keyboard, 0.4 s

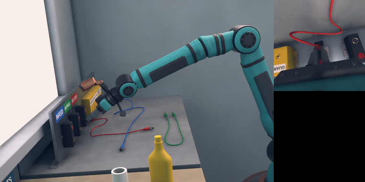R -256 435 1504, -81 59 5, -5 0 -100, 13. Camera 507, -2 22 98, 100 10 0

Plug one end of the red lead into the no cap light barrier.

> d3 r1 z14
